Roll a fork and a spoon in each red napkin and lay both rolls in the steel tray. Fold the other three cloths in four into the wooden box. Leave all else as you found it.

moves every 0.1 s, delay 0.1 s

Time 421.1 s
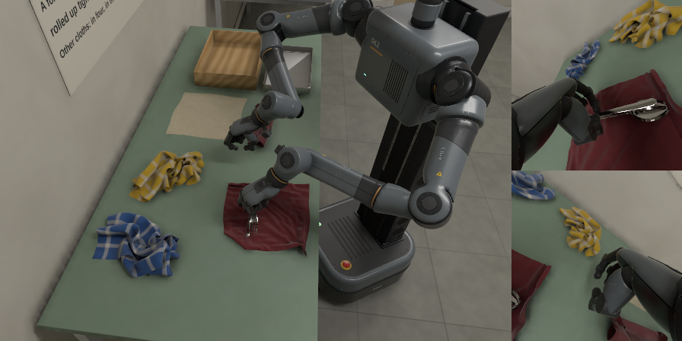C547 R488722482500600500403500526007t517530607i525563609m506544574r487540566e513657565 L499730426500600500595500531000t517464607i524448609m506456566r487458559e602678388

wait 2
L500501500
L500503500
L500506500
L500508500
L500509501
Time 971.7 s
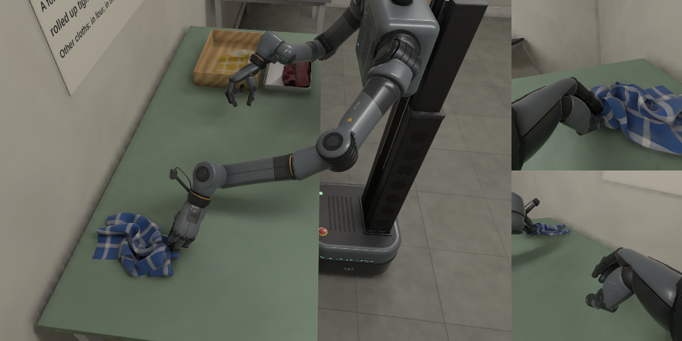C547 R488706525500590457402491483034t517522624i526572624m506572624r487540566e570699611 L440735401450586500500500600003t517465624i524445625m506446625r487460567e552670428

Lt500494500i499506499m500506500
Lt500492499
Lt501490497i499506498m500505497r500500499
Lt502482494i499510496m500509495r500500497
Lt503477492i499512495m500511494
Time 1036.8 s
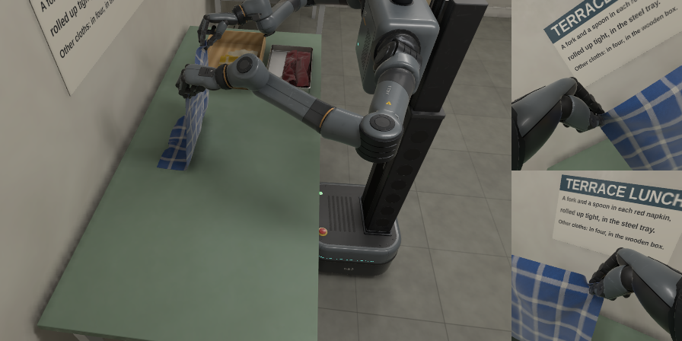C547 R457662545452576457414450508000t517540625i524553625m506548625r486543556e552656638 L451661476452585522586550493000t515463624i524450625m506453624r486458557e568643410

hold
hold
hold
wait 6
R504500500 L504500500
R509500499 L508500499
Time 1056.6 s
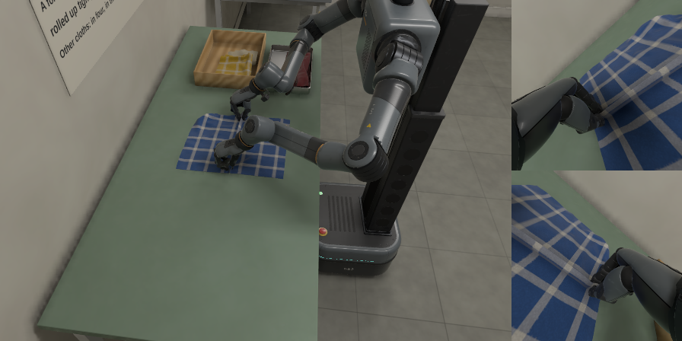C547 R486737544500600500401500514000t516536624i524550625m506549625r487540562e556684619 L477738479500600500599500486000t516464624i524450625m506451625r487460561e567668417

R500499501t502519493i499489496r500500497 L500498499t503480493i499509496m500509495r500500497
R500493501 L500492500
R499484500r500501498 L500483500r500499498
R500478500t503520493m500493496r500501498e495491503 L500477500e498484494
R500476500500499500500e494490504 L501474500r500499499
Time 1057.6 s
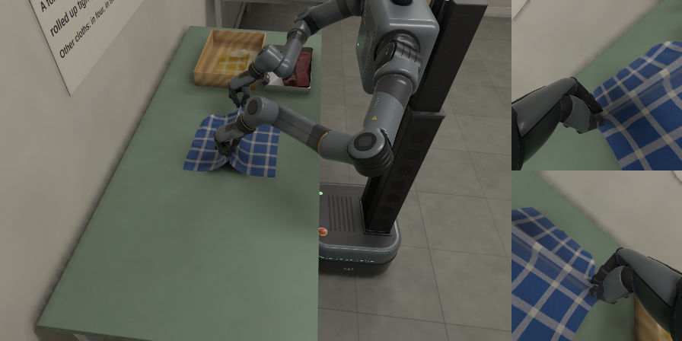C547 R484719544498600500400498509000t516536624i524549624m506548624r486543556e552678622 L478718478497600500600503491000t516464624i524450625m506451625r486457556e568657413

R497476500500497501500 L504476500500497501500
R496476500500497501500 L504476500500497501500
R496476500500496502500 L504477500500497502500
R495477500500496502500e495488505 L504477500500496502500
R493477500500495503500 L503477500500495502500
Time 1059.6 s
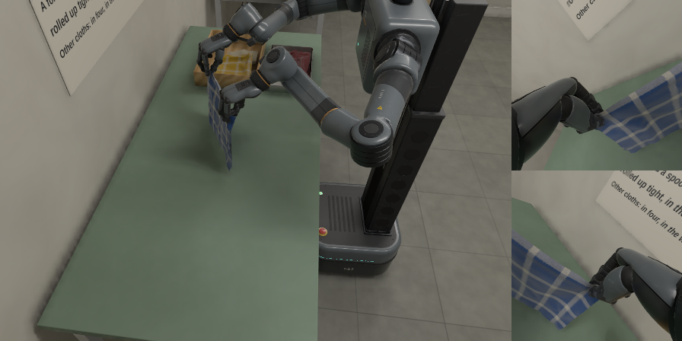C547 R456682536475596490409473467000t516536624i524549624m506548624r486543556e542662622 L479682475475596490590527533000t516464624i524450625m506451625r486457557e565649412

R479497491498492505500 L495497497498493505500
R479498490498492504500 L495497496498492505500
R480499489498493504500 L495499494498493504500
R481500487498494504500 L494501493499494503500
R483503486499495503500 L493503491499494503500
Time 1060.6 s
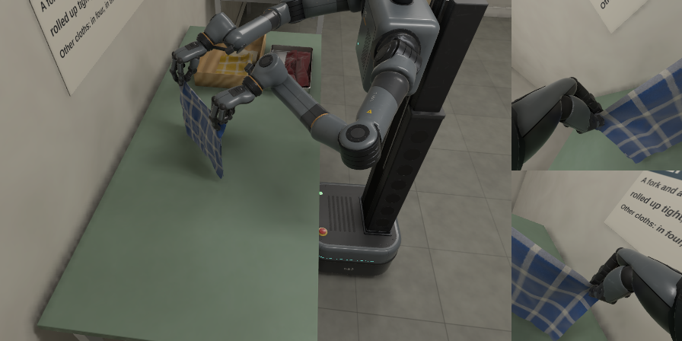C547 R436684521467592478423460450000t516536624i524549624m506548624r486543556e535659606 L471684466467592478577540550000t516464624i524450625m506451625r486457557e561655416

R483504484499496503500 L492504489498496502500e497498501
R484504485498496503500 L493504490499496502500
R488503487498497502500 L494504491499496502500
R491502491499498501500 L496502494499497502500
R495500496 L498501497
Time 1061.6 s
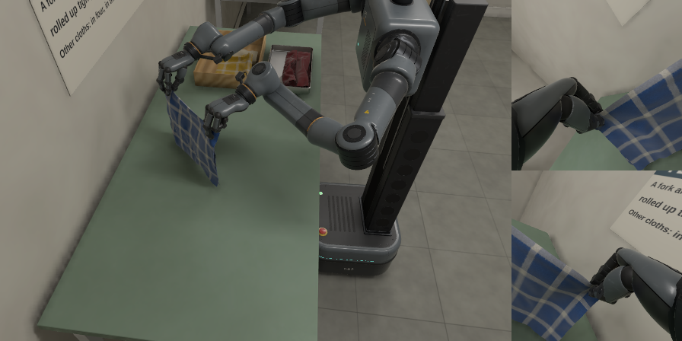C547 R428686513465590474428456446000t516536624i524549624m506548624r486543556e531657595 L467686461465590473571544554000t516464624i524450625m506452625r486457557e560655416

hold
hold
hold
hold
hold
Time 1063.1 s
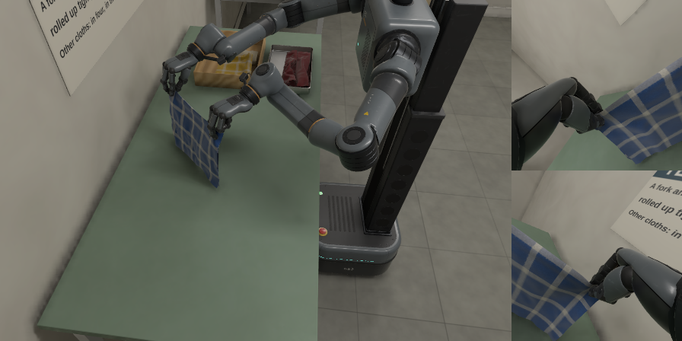C547 R432688516464589473429455446000t516536624i524549624m506548624r486543556e534661601 L471688464464589473571545554000t516464624i524450625m506452625r486457557e560657417

R515508511 L515508511499500501500
R515507511499500501500 L515507511
R515506511 L515506511
R515507512 L515506511499500501500
R515506512e510506518 L516506512
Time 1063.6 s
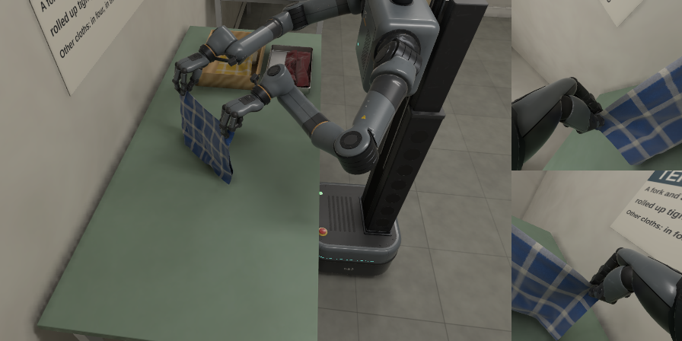C547 R439692522463588472430453447000t516536624i524549624m506548624r486543556e538667609 L479692469463589472571546553000t516464624i524450625m506452625r486457557e561661418

R515506512499500501500e511507517 L516507512
R515506511 L515506511
R515507511 L515507511499499501500
R515507511m500493496 L515507511
R514508511500500501500 L514509511
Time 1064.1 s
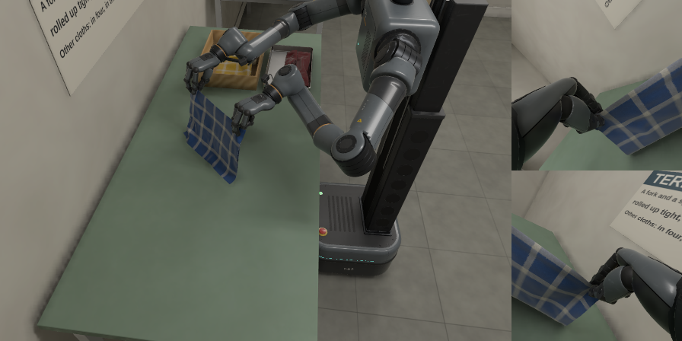C547 R448696528462588471430452447000t516536624i524549624m506548624r486543556e546672619 L488696476461587470569549553000t516464624i524450625m506452625r486457557e560667421

R513510510499500501500 L513511510e499508504
R512513509 L512512509e498506504
R511514509 L512513508500500501500
R511515509500500501500 L511515508
R511514508 L511515508499500500500
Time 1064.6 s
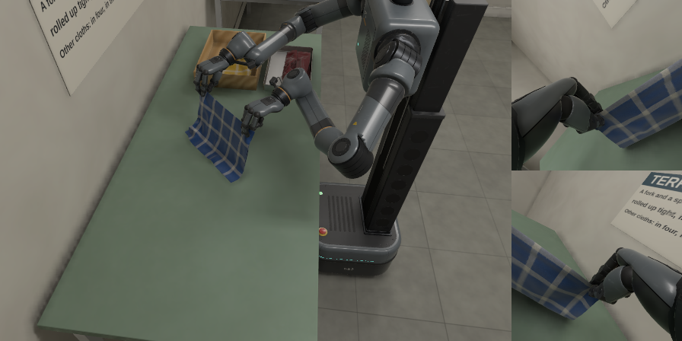C547 R455703534460587470431450447000t516536624i524549624m506548624r486543556e553678624 L494703481461587470569549553000t516464624i524450625m506452625r486457557e560672423

R511514509 L511514509
R511514509499500500500 L511514509
R512515509 L512514508500500501500
R512515508500500501500 L512514508e507515507
R511514508 L512514508e512520509
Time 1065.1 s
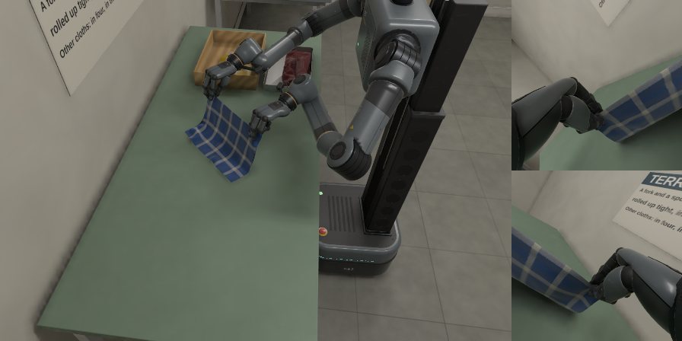C547 R461710538460586469431449448000t516536624i524549624m506548624r486543556e561683627 L501710486460586469569551552000t516464624i524450625m506452625r486457557e562678427

R511514509 L511514508499500500500e513520510
R511514509499500500500 L511514508499500501500e512518509
R511514509499500501500 L511515509e511516509
R511515508 L511515509e511515509
R511514508 L511514508499500501500e510513508
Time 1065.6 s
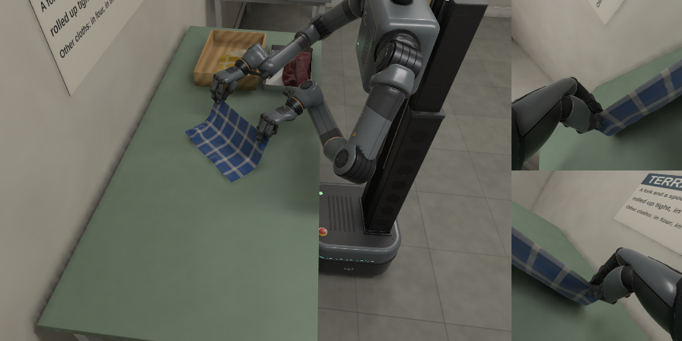C547 R467718543459586469432448448000t516536624i524549624m506548624r486543556e570688629 L506718491459586469568552552000t516464624i524450625m506452625r486457557e568688432

R511514508499500501500 L512514508e510513508
R511514509 L512515508e511512508
R512515509 L511514508500500501500e513513509
R512514509 L511514509e517514510
R511514509499500501500 L512515508499500501500e519515511
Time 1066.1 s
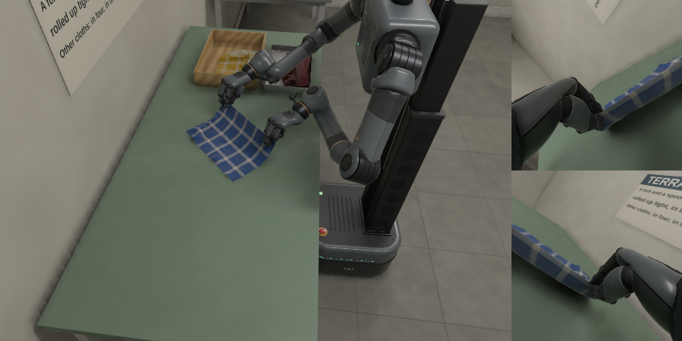C547 R473725547458585468432447449000t516536624i524549624m506548624r486543556e577691631 L512725495458585468567553551000t516464624i524450625m506452625r486457557e573694436

R511514509 L512514508e520514511
R512515509 L512513509e520513511
R512513509500500501500 L512513509499500501500e520511511
R513512510 L513512509e521511512
R513511510499500501500 L513511509e521510512
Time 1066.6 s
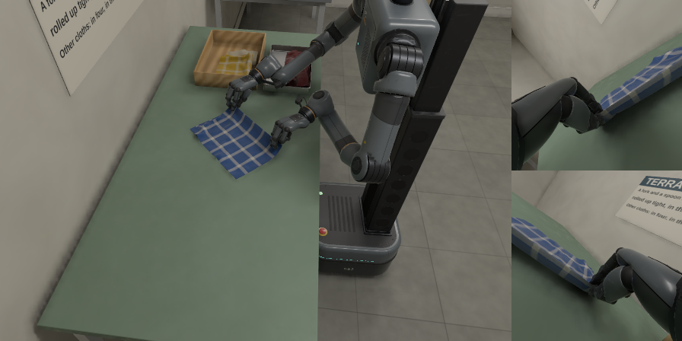C547 R480733553456584467433445449000t516536624i524549624m506548624r486543556e588695632 L519733500456583466566555550000t516464624i524450625m506451625r486457557e586702444

R511508508 L511508508500500501500e517508509
R507505506499500501500 L508506506e512505507
R503503503 Le507502503
L501501500
hold
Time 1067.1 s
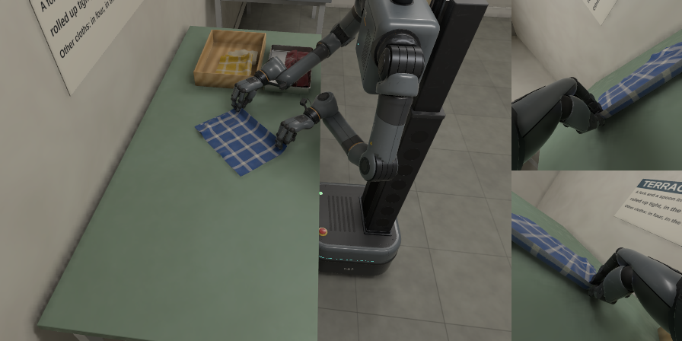C547 R483736555455583466434444450000t516536624i524549624m506548624r486543556e592696632 L523735503456583466566556550000t516464624i524450625m506451625r486457557e591705447

L501500500
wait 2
R501499501501500499500t503519493i499491496 Lt503481494i499508497m500508496e504501501
R502499501502500498500t502510496i500501500m500502499r500499503 L501499501501500498500t502491497i500500499m500499499r500501502
R502498501502500497500t501494499i501515502m500516501r500497506 L503498502502500497500t501507499i501486501m500484500r500501505e510502503
R502497502502500497500t501484499i502525501m500525501r500497510 L503496502502501497500t501517499i502478500m500476500r500503508e513502503
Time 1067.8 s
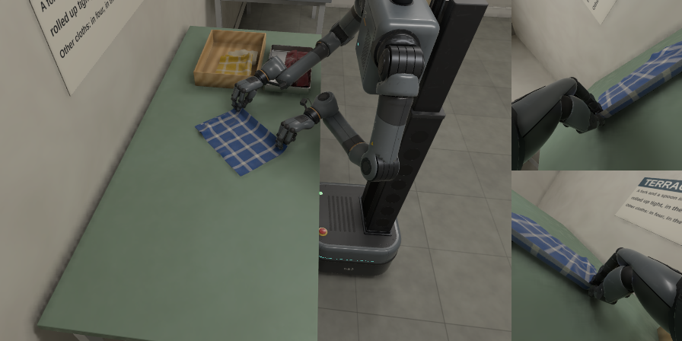C547 R484735555457584467433446449000t516535624i524548624m506549624r486543557e592695633 L523735503457584467567555551000t516464624i524449625m506451625r486457557e592705448

R502496502503500497500t501481500i502519499m500520500r500498507 L502496501503501496500t500520500m500481500r500502507e512502503
R502496501503500496500t500488500i501514498m500512499r500500504 L501496501503500496500t500513500i501487499m500488499r500501505e510501504
R502496501503500496500m500505500 L502497501503500496500t500505500m500495500e510501505
R502495501503499496500i500504500 L502496501503500497500t500501500e511502505
R502496501503499496500 L502496501503500497500e511502505
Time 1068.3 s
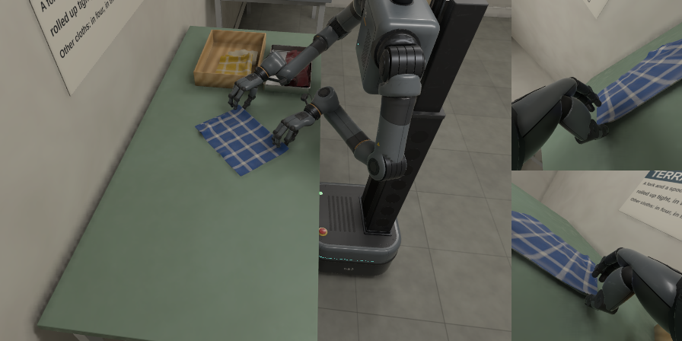C547 R485734556462588472430452447039t517519623i526574624m506574624r487540566e588690637 L524733504463588471570547553040t517482623i526425624m506426624r487460566e599706450

R501495500503500496500 L501495501503500497500e510501506
R500495500503500496500 L501495501503500496500e509501506
R500494500503500496500 L500494500503500496500e509502506
R500493500502500496500 L500493500502500496500e509502507
R499492500503500496500 L500493500502500496500e509501507
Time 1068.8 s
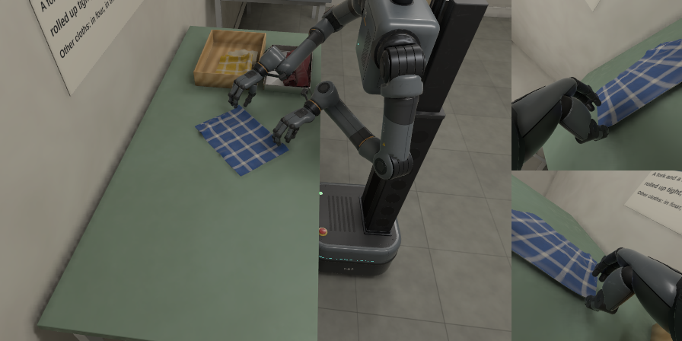C547 R485731557470592477426462444040t517518623i526575624m506575625r487540567e582682642 L525731504470592477574538556041t517482623i526425624m506425625r487460567e605707454

R499492499503500497500 L499492499503500497500e509501507
R499491499502500497500 L499492499502500497500e508502508
R499491499502500497500 L499491499502500498500e507502509
R498490498502500497500 L498490499502500498500e507501509
R498490498502500497500 L498490498502500497500e506501509
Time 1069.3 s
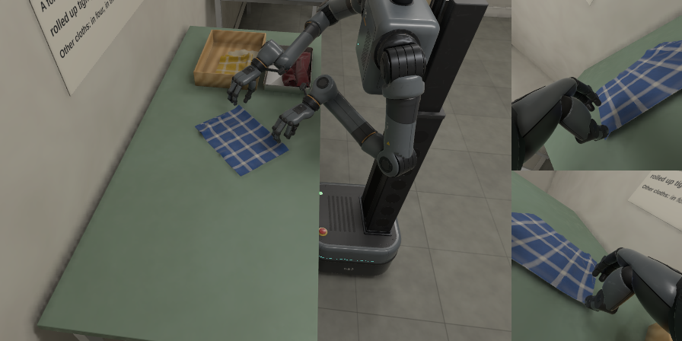C547 R485727557475595481424469443040t517518623i526575624m506575625r487540567e576677644 L525726504475595481576531557041t517482623i526425624m506425625r487460567e609708458

R498488498502500497500 L498490498502500497500e505502510
R497488498502500497500 L497489498502500498500e505502511
R497489498502500498500 L497489498502500498500e505502512
R498491498502500498500 L498491498501500498500e505501511
R499493498 L499493499e504501510
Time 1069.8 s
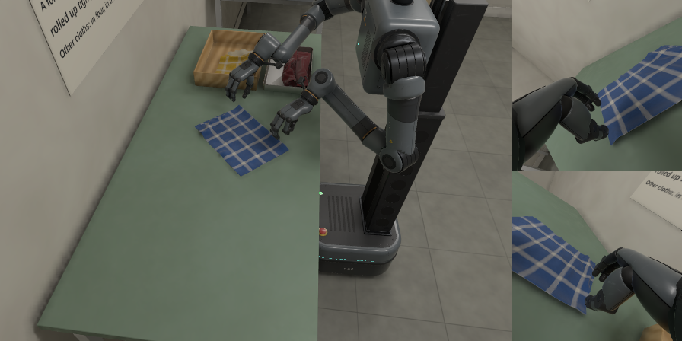C547 R484721556479597484423474442040t517518623i526575624m506575625r487540567e572672644 L523721503479597485577526558041t517482623i526425624m506425625r487460567e612709463

L499496499e503501506
Le501500502
hold
hold
R501499499500503499500t500497500i500503500m500503500 L494499498501503499500t500503500i500498500m500497500
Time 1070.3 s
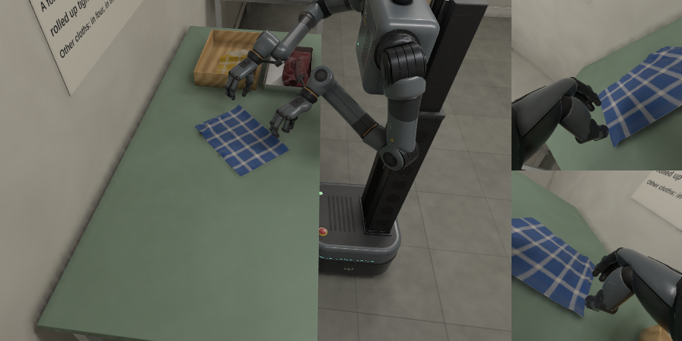C547 R484719555480597485423475442040t517518623i526575624m506575625r487540567e570671644 L523719503480597485577525558041t517482623i526425624m506425625r487460567e613709466

R503498499500506498500t500492500i501508500m500509500 L488498495502507498500t500508500i501492500m500491500
R505497497501510497500t500492500i501508500 L481497491502512498500t500508500
R506497496501513496500e499510493 L475496489503516498500
R507496495500515496500e498510492 L472495488503517497500
R507496495500515496500e498511491 L472495489503517497500
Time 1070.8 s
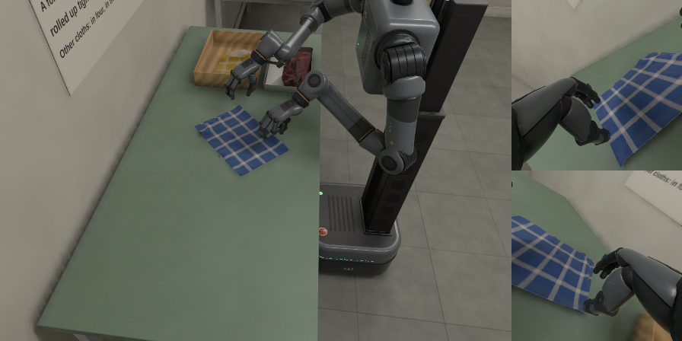C547 R486718554484598489411481458057t517510623i527584624m506584625r487540567e570676642 L512718499483598493590518540057t517490623i527417624m506416625r487460567e608708459

R507497495500515496500 L473496491503517498500
R507498494500514496500 L474498493502517498500
R507500491500514497500 L475499495502517498500
R507501489500515497500 L476500496502517498500
R507502489500515497500 L476501497501517498500
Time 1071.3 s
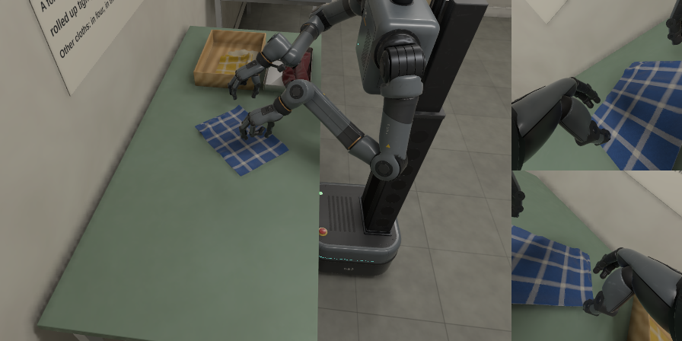C547 R490717551487599492403486482057t517510623i527584624m506584625r487540567e569681636 L500717496486599502598513513057t517490623i527417624m506416625r487460567e601707452

R507502490499514497500 L476501498501517497500
R508503489499514497500 L476501499502517497500e477491484
R507503489499515497500 L477502500502517498500e478490484
R506503488499515498500 L480504501501517498500
R506505487499515499500 L483505503501517498500
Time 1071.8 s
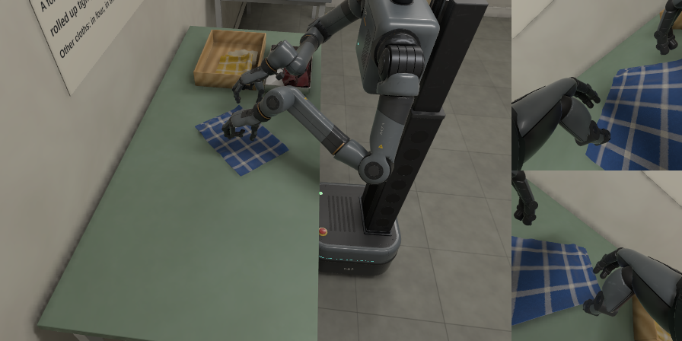C547 R494719544491599493401492513057t517510623i527584624m506584625r487540567e566690623 L486719495494600508597508478057t517490623i527417624m506416625r487460567e586702443

R506506487499515499500 L484505505501516498500
R506506487499514499500 L484505506501517499500
R506506487498515498500 L484505506501517499500
R506506487498515498500e496508476 L485505506501517498500
R505507487499515499500 L486507507501517498500
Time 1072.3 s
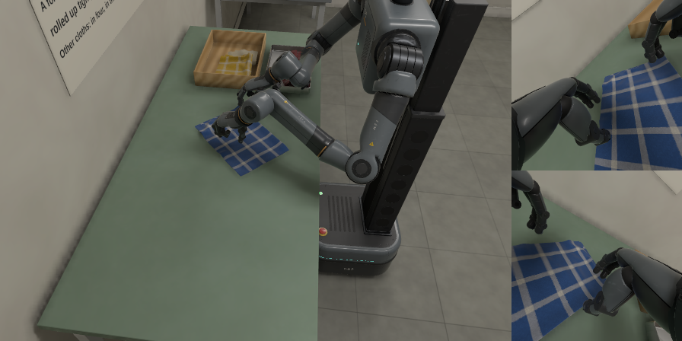C547 R497722537492599493409495540057t517510623i527584624m506584625r487540567e565696609 L478722498500599510585505448057t517490623i527417624m506416625r487460567e574697439

R504508487499515500500 L488508507500517498500
R503510487499515500500 L491509508500517499500
R503511487499515500500 L492510510501517499500
R503511486499516500500 L493511510501516499500
R502511487499515500500 L493510510500516499500
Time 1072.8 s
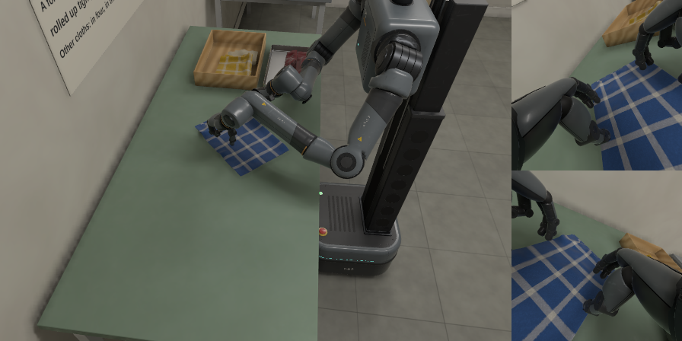C547 R499727530490599493424496565057t517510623i527584624m506584625r487540567e565700595 L473727503506599510565504424057t517490623i527417624m506416625r487460567e563692440

R501508490499512500500 L494509508500514499500
R501506493499508500500 L496506505500510499500
R501503496499504500500 L499503503
L500500502500501500500
hold
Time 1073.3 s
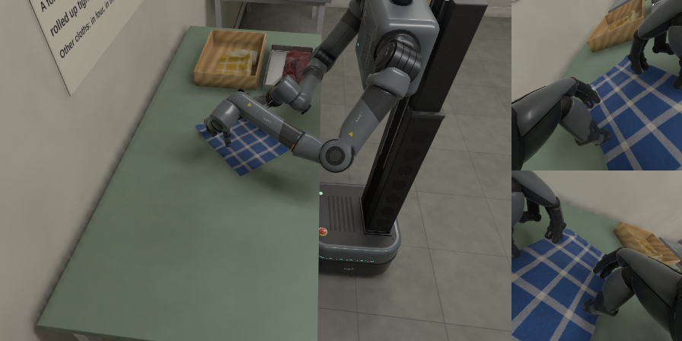C547 R499730527489599493434498575057t517510623i527584624m506584625r487540567e566700588 L471730506509599509552503415057t517490623i527417624m506416625r487460567e557690443

L500500500
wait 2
R500502500 L500502500
R500504500 L500504500
R500507500 L500507500
R500509500 L500509500
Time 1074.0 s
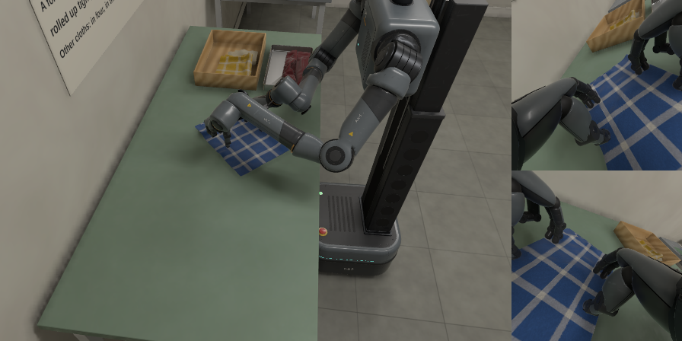C547 R499731527489599493433497575057t517510623i527584624m506584625r487540567e566701588 L471731506509599509552503415057t517490623i527417624m506416625r487460567e557690443

R500510500e500499502 L500509500
R500509500e500499502 L500509500
R500508500e501500501 L500510500
R501508500e501501500 L501510500
R501506500 L501507500
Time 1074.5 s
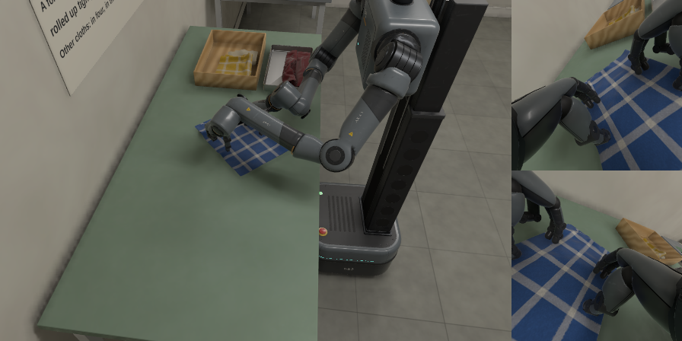C547 R499736527489599493433497574057t517510623i527584624m506584625r487540567e566701589 L471737506509599509552503415057t517490623i527417624m506416625r487460567e558691444

R500504500 L500505500
R500503500 L500503500
hold
Rt500499500
hold
Rt500504500i500497500m500497500 Lt500495501i500503501m500503500
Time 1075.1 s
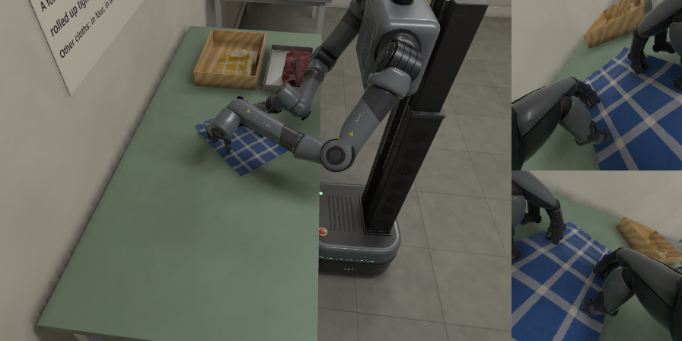C547 R499737527489599493433497575058t517510623i527584624m506584624r487540567e566701589 L471738506509599509552503415057t517490623i527417624m506416625r487460567e558691445

R499503501t500506500i499495500m500495500 L499503501t500493500i499505500m500505500
R498502502i499495500 L499503502t500494500m500505500
R497502503500501500500t500505500i500495500m500495500 L499503503i500505500m500505500
R497503503t500504500i500495500m500495500 L498503503t500496500i500505500m500505500
R498502503t500504500i500495500m500495500 L498503503t500496500i500505500m500505500
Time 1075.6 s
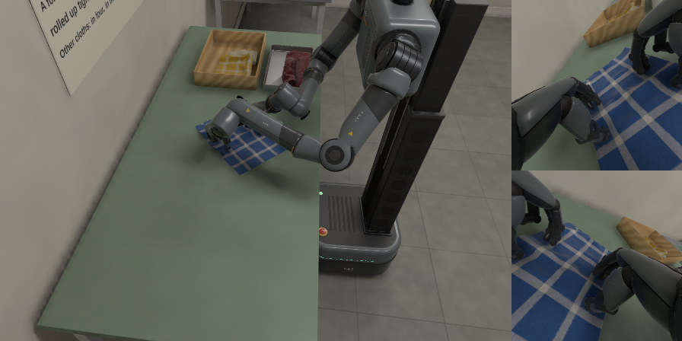C547 R499737527488599493434497575046t517515623i526577625m506578624r487540567e566701589 L470738507509599508552502415047t517486624i526423625m506422625r487460567e558691445

R498502503t500504500i500495500m500496500 L499503503t500496500i500505500m500505500
R497502503t500504500i500495500m500496500 L499503503t500495500i500505500m500505500
R497502503t500504500i500496500m500496500 L498503503i500505500m500505500
R497502503t500504500i500496500m500496500 L498503503t500495500i500505500m500505500
R497502503t500504500i500496500m500496500 L498503502t500495500i500505500m500505500
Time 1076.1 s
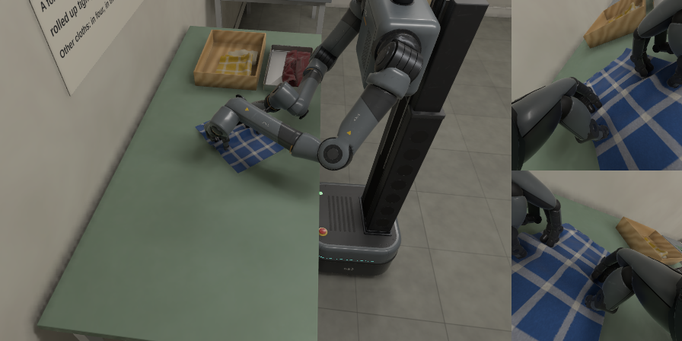C547 R498737529488599493434497575034t517520623i526569624m506571624r487540567e566701590 L470738508509599509552503415034t517482624i525432625m506431625r487460567e556691446

R497502503t500504500i500496500m500496500 L499503502t500495500i500505500m500505500
R497502503t500504500i500496500m500496500 L499503503t500495500i500505500m500505500
R497502503t500504500i500495500m500496501 L498503503t500494500i500505500m500505500
R497502503t500505500i500495500m500496501 L498503503t500494500i500505500m500505500
R498502503t500505500i500495500m500496500 L498503503t500494500i500505500m500505500
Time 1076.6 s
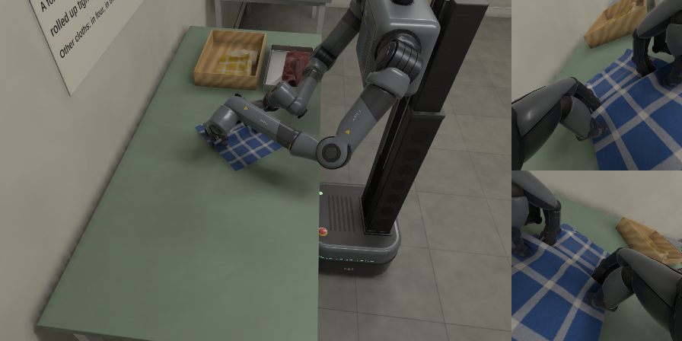C547 R497737530488599493434497575022t517525624i525562625m506564624r487540567e566700590 L469738510509599509552503415020t517476624i525440625m506439624r487460567e555691447

R498502503t500505500i500495500m500495500 Lt500494500i500505500m500505500
R497502503t500505500i500495500m500496500 L499502502t500494500i499505500m500505500
Rt500505500i500495500m500496500 L498502503t500494500i499506500m500505500
R498502502t500505500i500495500m500496501 L498502503t500494500i499506500m500505500
R498502503t500505500i499495500m500496501 L498502503t500493499i499506499m500505500
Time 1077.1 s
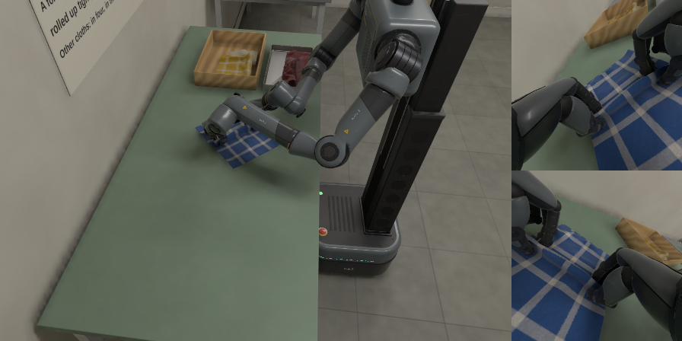C547 R496737531488599493434497575009t517531624i524556625m506558624r487540567e566700591 L468738511509599509552503415006t517468624i524447625m506446624r487460567e555691448

R498502503t500505500i499494500m500496501 Lt500493499m500505500
Rt500505500i499494499m500495500 L499503501t500496499i500504499m500505500
R499502501t500506500m500495500 L500503501t501492498i500504499m500502499
Rt500503499m500495500 L500503500t501486496i499507497m500504497r500500497
Rt500506498i500497499m500499499 Lt502482494i499509496m500506496
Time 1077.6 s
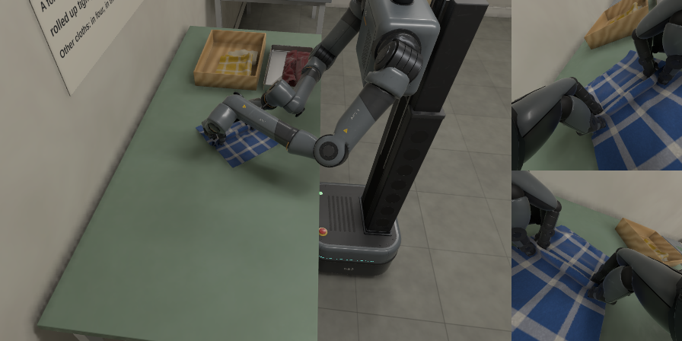C547 R495737532488599493434497575002t517533625i524551625m506552625r487540567e566700591 L468738512509599509552503415001t517467624i524450625m506449625r487460566e554691449

Rt501512497i500494498m500497498r500500499 Li499509497m500506497r500500497
Rt501517495i499493497m500495497r500500497 Lr500500497
Rt502520494i499491497m500493497 Lr500500497
Rr500500497 Lr500500497
Rt502520494r500500497 Lt502482494r500500497
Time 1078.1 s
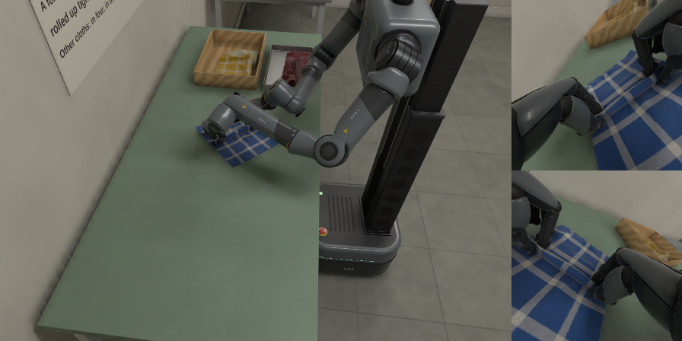C547 R495737532488599493434497575001t517534624i524552625m506552624r487540564e566700591 L468738511509599509552503415001t517467624i524450625m506449624r487460561e554691449

R499502500t502521493i499489496m500492496r500500497e488492509 Lt502481494i499510496m500507496
Rr500500497e475483517 Lt502480494r500499498
Rr500500497e471477518 Lr500499498
Re471473516
R499502500r500501498e471471514 Lr500499499
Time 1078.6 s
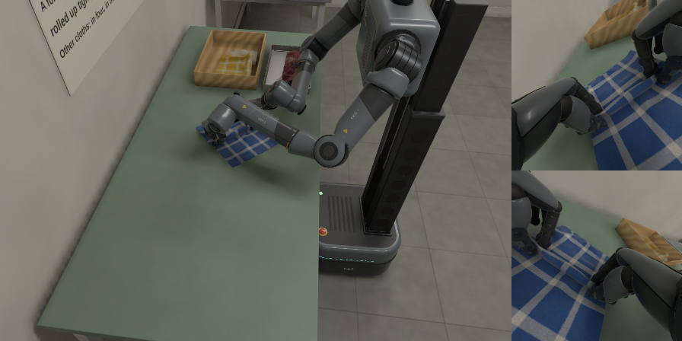C547 R495737532488599493434497575001t517534625i524551625m506551624r487540559e554691598 L468738511509599509552503415001t517466624i524449625m506449624r487459557e554691449

Re471469511
Rr500501499e473467508 Lr500499499
R499502500500499499500r500501499e474464505
R500502500r500501499e475462501
Rr500501499e477461498
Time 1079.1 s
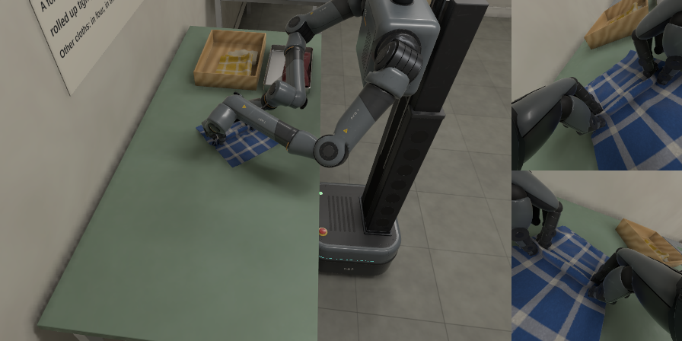C547 R495737532488599493433497575001t517534625i524551625m506551624r487542557e540673601 L468738511509599509552503415001t517466624i524449625m506449624r486458556e554691449

Re479461494
Re481460491
Re483458487
Re486459484
R500499500e491470487 L500499500
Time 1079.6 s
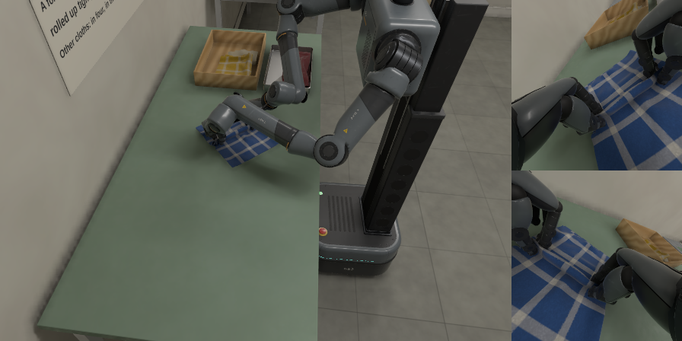C547 R495737532488599493433497575001t517534625i524551625m506551624r486543556e530651596 L468738511509599509552503415001t517466624i524449625m506449624r486458556e554691449

R500494500e496484495 L500494500
R499488500e498489500 L500487500
R500482500e499490504 L500481500
R501479500e499490504 L501478501
R501480500 L500478500
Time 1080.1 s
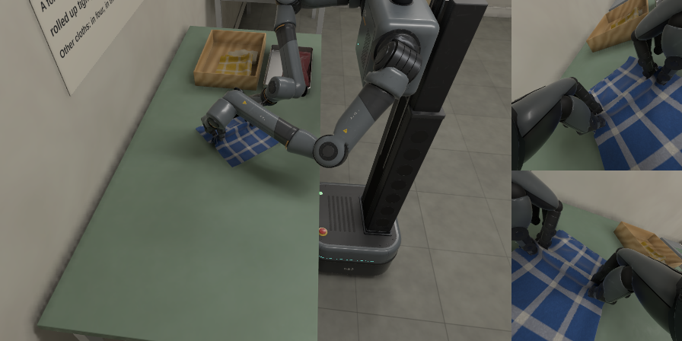C547 R495730532489599493433498575001t517534625i524551625m506551624r486543556e529644596 L468730512509599509552503415001t517466624i524449625m506449624r486458556e553690447

R499480500501500500500 L500479500501500500500
R499479500 L500479500
R500479500501500501500 L501479500501500500500
R501479500 L500478500
R501479500501499501500e500485503 L500479500501499501500
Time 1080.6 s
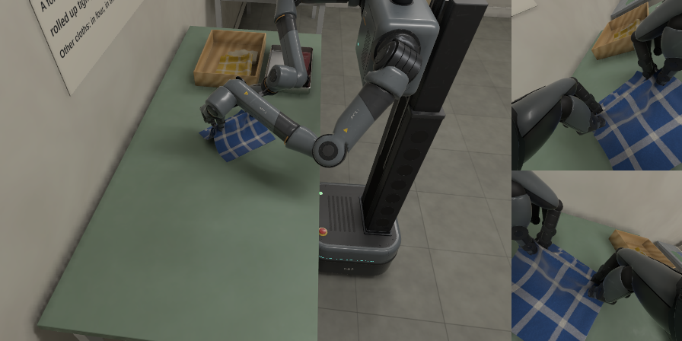C547 R495720532488599494434496575001t517534625i524551625m506551624r486543556e529640598 L468720511509599510552504415001t517466624i524449625m506449624r486458556e552688446

R500479500 L501479500
R500479500501500500500 L501480499
R500480500501500500500e500484500 L500479499501500500500e497498499
R499479500501499501500e500481499 L500479500e496498498
R500479501e501484501 L501479501501500501500
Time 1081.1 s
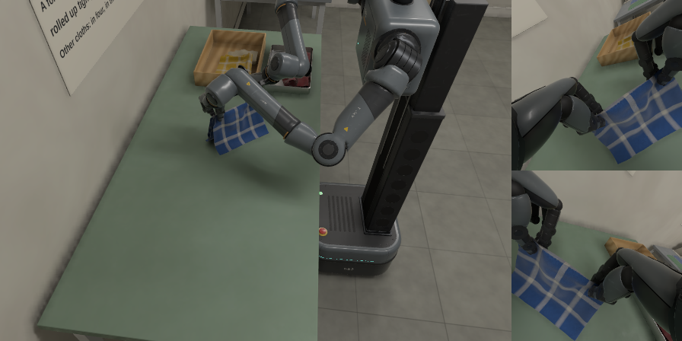C547 R495708532486599496433494574000t517534625i524551625m506551624r486543556e529630599 L468708511508599512553506415001t517466624i524449625m506449624r486458556e551685444

R499479503501499501500 L500479502501499501500
R499480505502499501500 L500480504502498501500
R498482508502498501500 L499481506502498501500
R497481509502497501500 L499481506502498501500
R497481509501498502500 L499482507502497501500
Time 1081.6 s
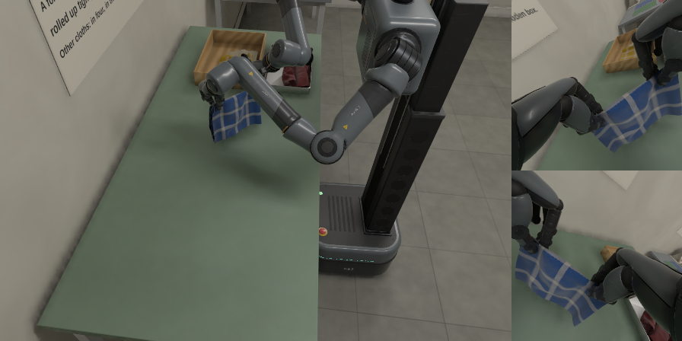C547 R494697535485599498430491571000t517534625i524551625m506551624r486543556e530623603 L467697513505599515556510417001t517466624i524449625m506449624r486458556e549683444

R497482509501498502500 L499481507501497501500
R497482509502497501500 L499481507501498501500
R497482509502497501500 L499482507502498501500
R497485508501498501500e506488508 L499485506502498501500
R498488506501499501500 L500489504501498501500
